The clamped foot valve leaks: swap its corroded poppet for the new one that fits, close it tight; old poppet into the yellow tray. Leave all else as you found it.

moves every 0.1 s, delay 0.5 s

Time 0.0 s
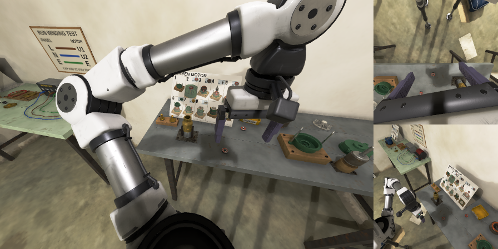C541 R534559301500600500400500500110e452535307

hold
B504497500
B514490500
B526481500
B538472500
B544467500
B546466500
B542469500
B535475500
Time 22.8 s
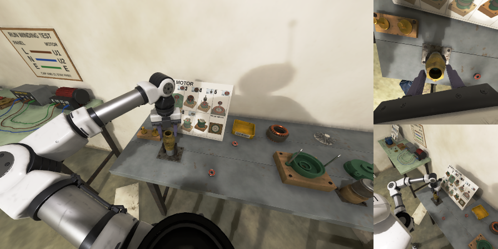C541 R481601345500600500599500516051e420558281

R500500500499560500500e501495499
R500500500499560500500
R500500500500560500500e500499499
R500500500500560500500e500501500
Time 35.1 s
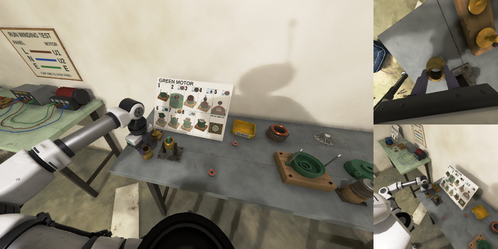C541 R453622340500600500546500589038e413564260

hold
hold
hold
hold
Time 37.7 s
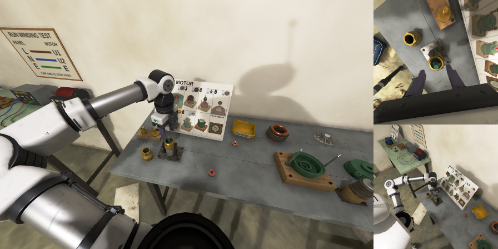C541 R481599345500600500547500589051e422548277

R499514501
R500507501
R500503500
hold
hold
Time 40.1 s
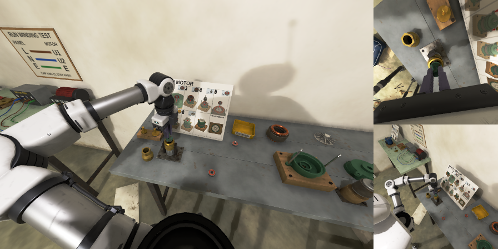C541 R481601346500600500546500589013e422549278

R556500506500522500500
R556501506500522499500
R556500506500521499500
R556500506500521500500e538504536
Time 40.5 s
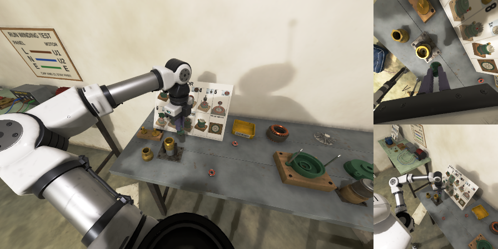C541 R497592347500600500564500577013e428545287

R556500506501521500500
R556501508500522499500
R555501510500522499500
R554502513500521500500
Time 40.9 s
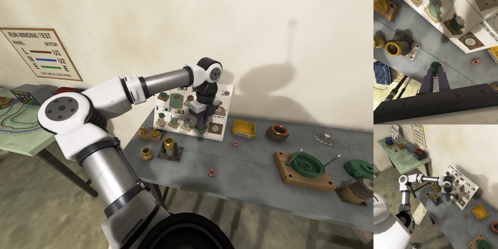C541 R520592350500600500585500553013e441544303

R553503517501521500500
R551504522501521500500
R548506527501520499500
R544508533501516499500
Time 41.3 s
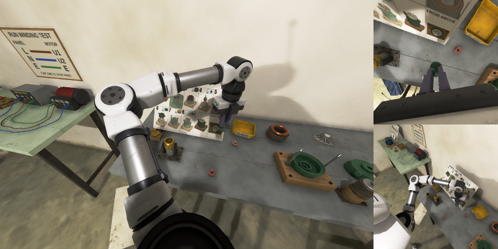C541 R544592353500600499597500524013e459545318

R539511538501512500500
R533517538
R528524535
R518528525
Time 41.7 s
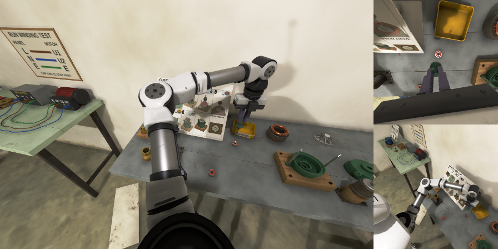C541 R566593360499600499600501493013e481548328

R509527514
R502519506
R500510502
R499504501500500500500
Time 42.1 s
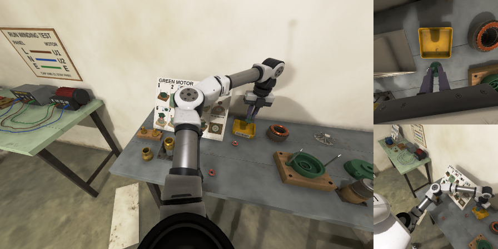C541 R581598373499600499598500479013e503553332

hold
hold
hold
hold
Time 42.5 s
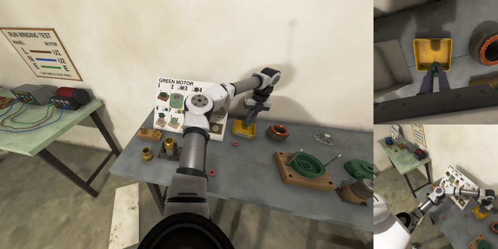C541 R586608380500600500598500479013e510559333

R500505501
R501511502
R501519504
R501523505
R501521505
R501515504
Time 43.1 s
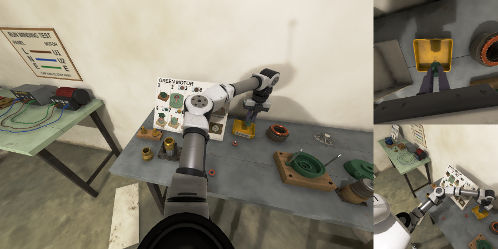C541 R586610381500600500598500479013e510560333

R501508502
R500504501500500500532
hold
hold
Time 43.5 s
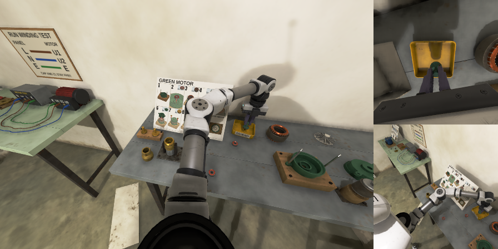C541 R587618382500600500598500479013e511564334

R500500500
hold
hold
hold
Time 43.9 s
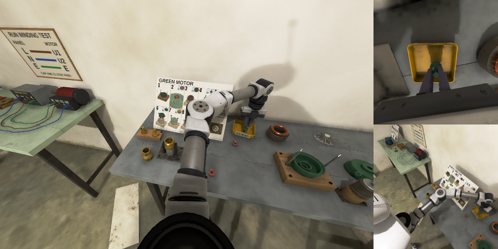C541 R587621383500600500598500479013e511566334

hold
hold
hold
R500493500
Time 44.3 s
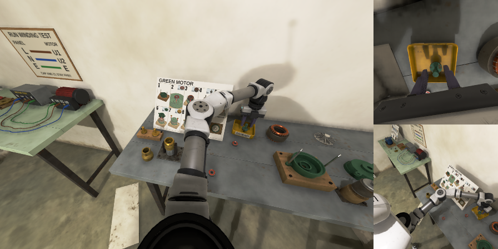C541 R587621383500600500598500479044e512566334

R500484499
R499471496
R496462491
R491466478
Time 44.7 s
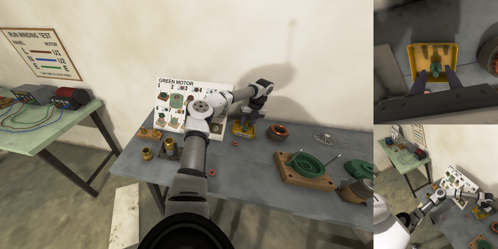C541 R587621383500600500598500479045e512566334

R486477465
R480489455
R475497452e455494497
R466500457
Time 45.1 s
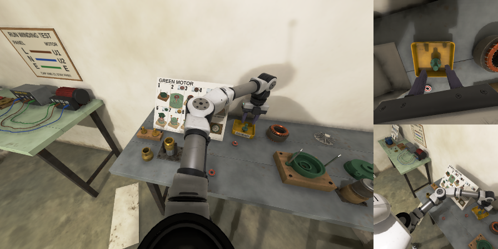C541 R587612382500600500598500479045e511563334

R457501466
R449501479
R445500489
R444500498
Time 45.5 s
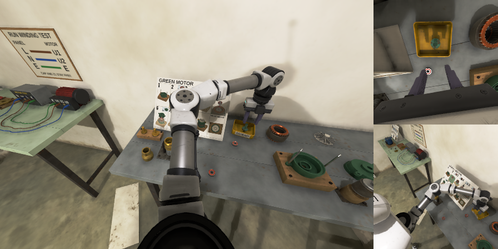C541 R581604369500600501598500479045e500555333

R443501504499499500500
R443501509499493500500
R444500511499487500500
R444500511499482500500e464503477
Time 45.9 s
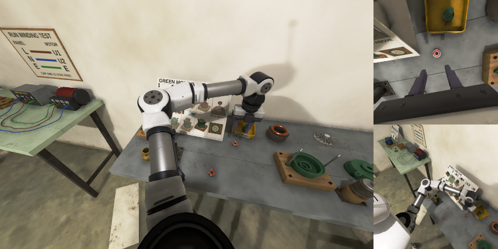C541 R561604355500600501598500479045e478554329

R444500511500479500500e466502475
R444500511500477500500e469500474
R444500511500477501500e472500474
R444500511500477501500
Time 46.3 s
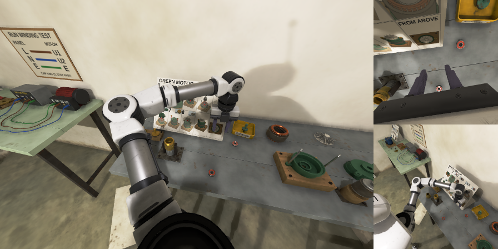C541 R540604356500600501599500483045e458554321

R445500511500478500500
R445500511500478500500
R444500511500477500500
R444500512500477501500
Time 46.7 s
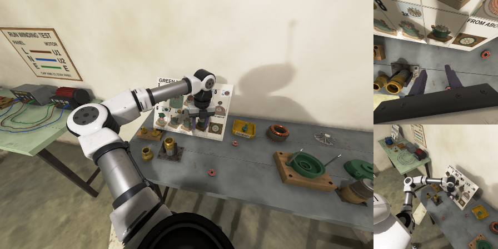C541 R514604362501600500599499517045e443555310

R444500511500478501500
R445500511500478501500
R445500511500477500500
R445501511500478500500
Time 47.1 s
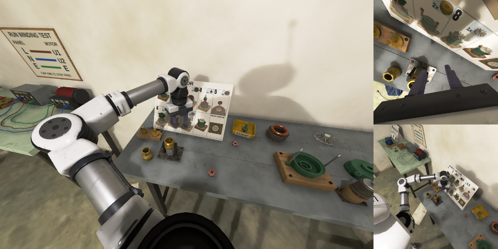C541 R490604366500600500588500548045e433555300

R446503511500480500500
R452509509500487501500
R462515507501493501500
R477518505
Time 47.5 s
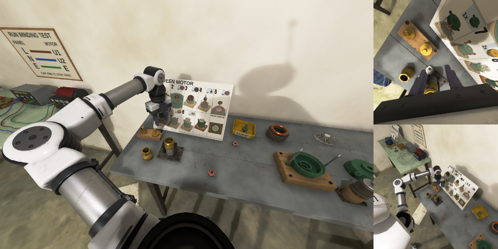C541 R470604371500600500571500571045e427554292

R490517502
R497511501
R499506500e498506500
hold
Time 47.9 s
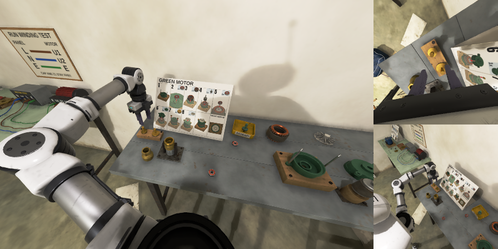C541 R447605375501600499548500588045e425556289

hold
hold
R499505502
R498511503
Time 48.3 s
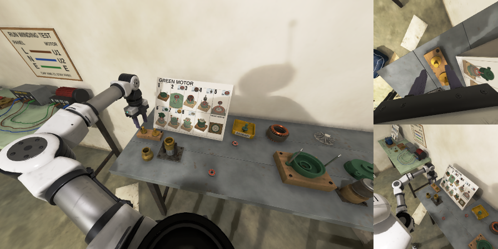C541 R441612376500600500546500589045e424559288

R498517503
R499519501
R500515500
R500508500
R500503500
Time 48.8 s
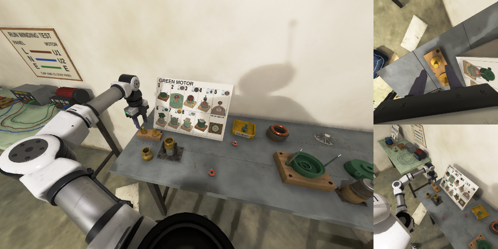C541 R441613377500600500546500589045e423561288

hold
hold
R500500500500500500460
R500500500500500500460
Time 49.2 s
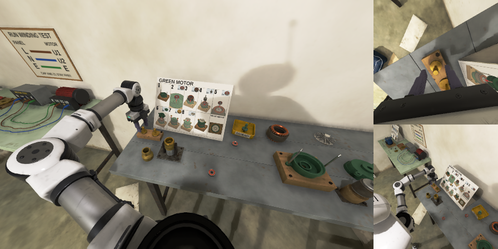C541 R440620377500600500546500589045e423564289

R500500500500500500460
R500500500500500500463
hold
hold
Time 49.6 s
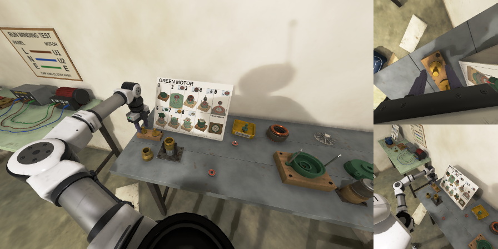C541 R440621377500600500546500589045e423564289

hold
hold
R500492500
R500483500
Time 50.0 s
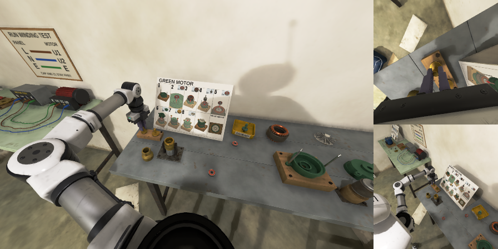C541 R440621377500600500546500589013e423565289

R500467500
R501454500
R506448496
R513451490
R526467480499500500500
R537483471
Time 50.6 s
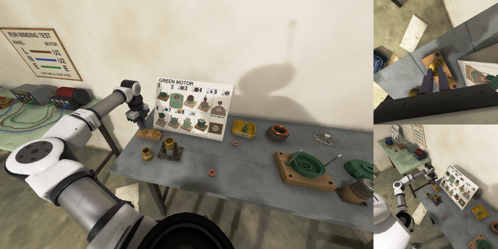C541 R440618377500600500546500589013e423563289

R543494466
R546498463
R547500463e495495485
R547501464
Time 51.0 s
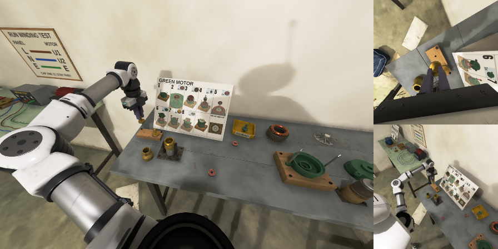C541 R443598375500600501546499589013e425553288

R543504467
R537508471
R524512481500500499500
R511515491
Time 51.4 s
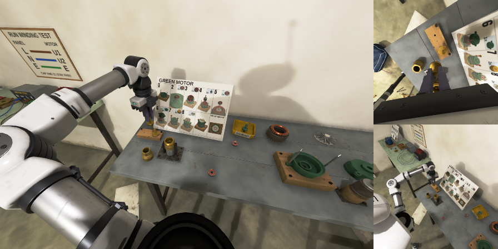C541 R460593362499600500546500589013e424547280

R503512497
R501507500
hold
R500501500
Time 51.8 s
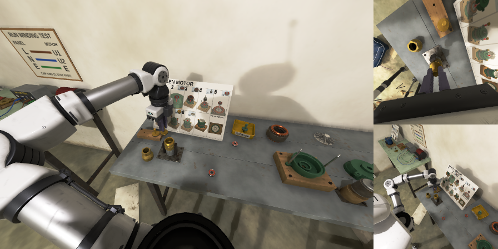C541 R476594349499600500546500589013e423545277

hold
hold
hold
R500502500
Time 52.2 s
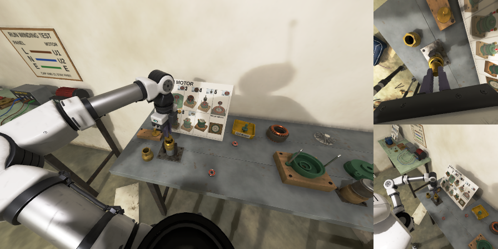C541 R480600345500600500546500589013e423547277

R500504500
R500505500
R500505500
R500505500
R500505500
R500505500
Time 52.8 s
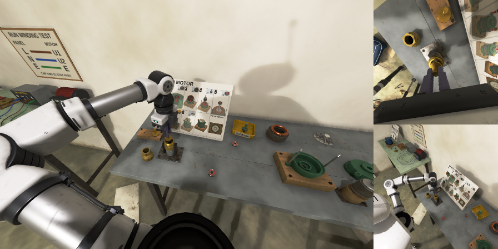C541 R480600345500600500546500589013e423547277

R500505500
R500505500
R500506500
R500505500
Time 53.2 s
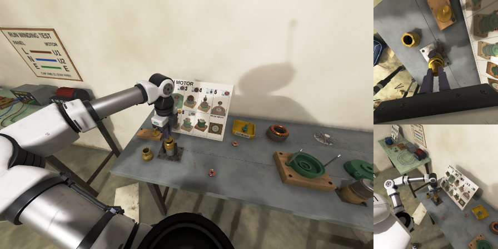C541 R480603345500600500546500589013e422548277

R500505500
R500505500
R500505500500500500527
R500503500
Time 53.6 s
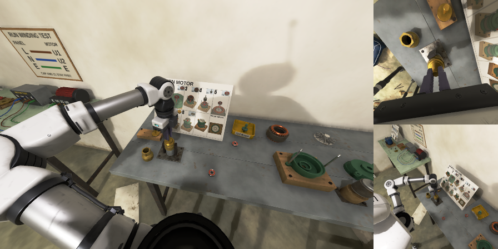C541 R480605345500600500546500589013e422549277

hold
hold
hold
hold
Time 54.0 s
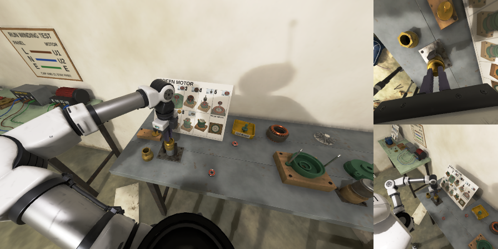C541 R480607345500600500546500589013e422550277

hold
hold
hold
hold
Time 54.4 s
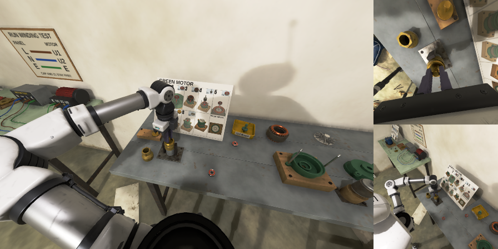C541 R480608345500600500546500589025e422550278

R500493500500500500524
R499486500
R492480498
R482479496
R466485494
R454496491e487510469
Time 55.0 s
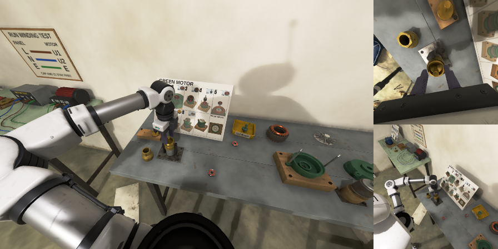C541 R480608345500600500546500589040e422550278

R450507490e486517469
R454516490
R468527493
R483535496
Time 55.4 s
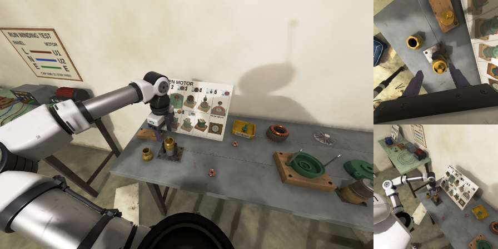C541 R477600345500600500546500589064e421547274

R494532499
R498522500
R500512500
R500506500
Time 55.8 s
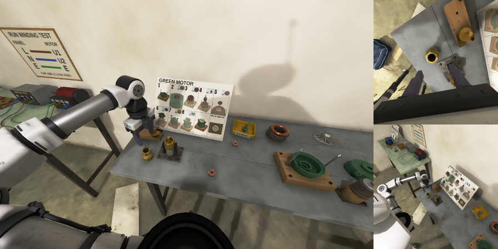C541 R457602341500600500546500589064e416553261

hold
hold
hold
R500505500
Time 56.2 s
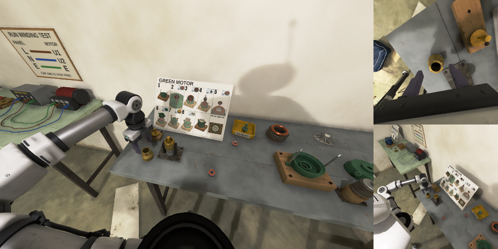C541 R453615340500600500546500589064e414559259

R500511500
R500516500
R500518500
R500514500
R500508500
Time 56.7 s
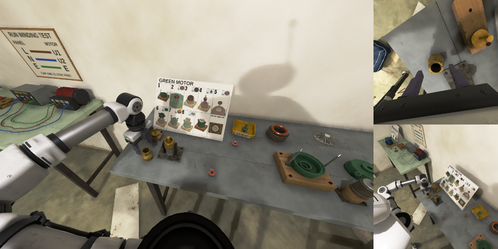C541 R453616340500600500546500589064e414559259

hold
hold
R500500500500500500460
R500500500500500500460
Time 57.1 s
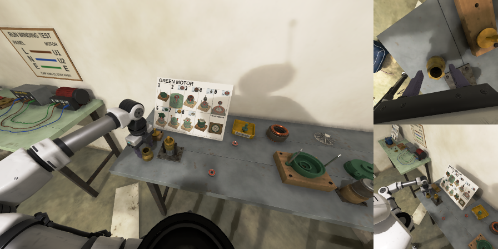C541 R453623340500600500546500589064e413562259

R500500500500500500460
hold
hold
R500500500500500500460
R500500500500500500462
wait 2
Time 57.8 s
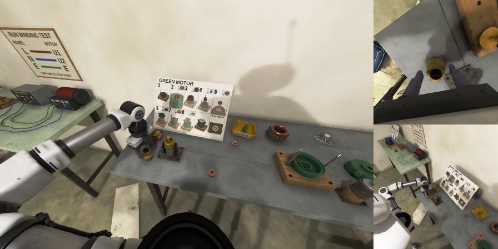C541 R453624340500600500546500589064e413563259

hold
R500493500
R500483500
R500467500
R500453500
R502445501500499500500
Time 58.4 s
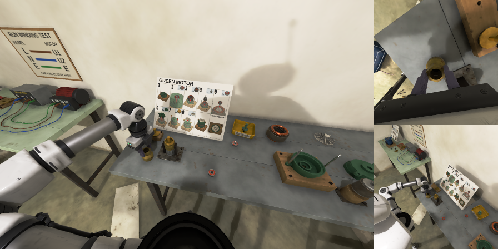C541 R453624340500600500546500589038e413563259

R506444502500497500500e508476504
R517451504500488500500
R531461507500479500500
R545478509500472500500e513484528
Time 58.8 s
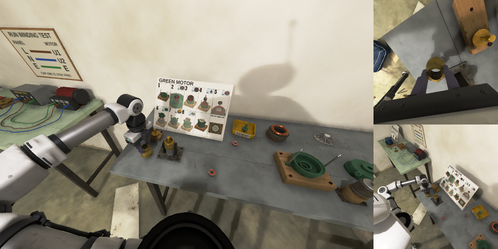C541 R453614340500600500546500589038e414559259

R551493510500470500500e510499536
R546507509500473500500e507507534
R535516507500478500500e507504526
R519521504501487499500
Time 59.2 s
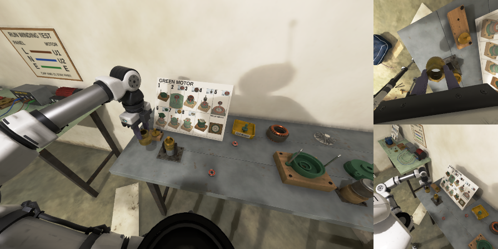C541 R458593341500600500535500594038e417549260

R507520501501495499500
R500516500
R500511500
R500506500
